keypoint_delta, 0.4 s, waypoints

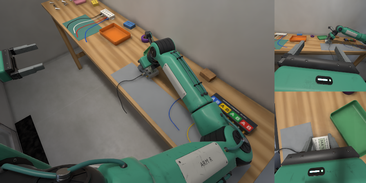R 3 538 565, -32 82 48, 83 -1 56, 54. L -387 347 435, 85 10 51, 51 6 -86, 110. Camera 1339, -5 80 60, 100 7 0

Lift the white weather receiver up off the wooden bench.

R507498506508500505492501495 L499501499500499501500499501
